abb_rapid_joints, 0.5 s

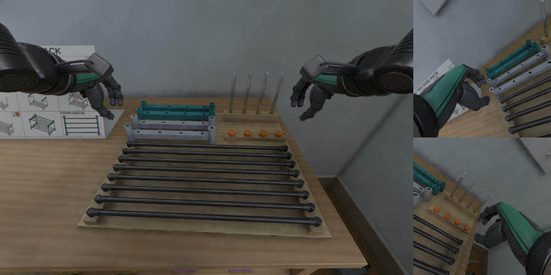R joints 74 64 -43 125 50 -81 50, 562 -230 179, 26 0 -97, 97 0 26, 30, tips 15 24 124, 24 69 125, 7 69 125, -10 40 66, -22 39 60. L joints 110 71 -82 125 56 -70 58, 563 231 182, 26 0 -97, -97 0 -26, 30, tips 15 -24 124, 24 -69 125, 6 -70 126, -10 -40 66, -22 -39 59. Torso joints 156. Base. Head 0 27. Camera 198 0 403, 76 0 -66, 0 -100 0
T_ROB_R: MoveAbsJ [74.1,64.2,-42.6,124.7,49.5,-80.6,49.8], vmax, fine, tool0;
T_ROB_R: g_MoveTo 29.8;
T_ROB_R: Set_thumb [14.7,24.2,124.0];
T_ROB_R: Set_index [24.1,68.8,125.4];
T_ROB_R: Set_middle [6.7,69.3,125.5];
T_ROB_R: Set_ring [-10.0,40.0,66.1];
T_ROB_R: Set_little [-21.6,38.7,59.8];
T_ROB_L: MoveAbsJ [110.2,71.4,-82.2,124.5,56.4,-69.7,58.3], vmax, fine, tool0;
T_ROB_L: g_MoveTo 30.1;
T_ROB_L: Set_thumb [15.2,-24.3,124.0];
T_ROB_L: Set_index [24.2,-69.3,125.3];
T_ROB_L: Set_middle [5.9,-69.6,125.6];
T_ROB_L: Set_ring [-10.0,-40.2,66.0];
T_ROB_L: Set_little [-21.6,-39.1,59.4];
Set_torso [155.9];
Set_base [0.0,0.0,0.0];
Set_head [0.1,27.0];

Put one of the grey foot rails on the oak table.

T_ROB_R: MoveAbsJ [74.1,64.3,-42.6,124.7,49.5,-80.6,49.8], vmax, fine, tool0;
T_ROB_R: g_MoveTo 30.0;
T_ROB_R: Set_thumb [14.8,24.2,124.0];
T_ROB_R: Set_index [24.2,68.9,125.4];
T_ROB_R: Set_middle [6.7,69.4,125.5];
T_ROB_R: Set_little [-21.3,38.7,59.9];
T_ROB_L: MoveAbsJ [106.2,55.4,-84.2,113.0,53.6,-71.0,61.4], vmax, fine, tool0;
T_ROB_L: g_MoveTo 30.4;
T_ROB_L: Set_thumb [15.3,-24.3,124.0];
T_ROB_L: Set_index [24.2,-69.4,125.3];
T_ROB_L: Set_middle [5.9,-69.8,125.7];
T_ROB_L: Set_ring [-10.0,-40.2,66.1];
T_ROB_L: Set_little [-21.5,-38.6,59.3];
Set_base [0.1,-0.2,0.0];
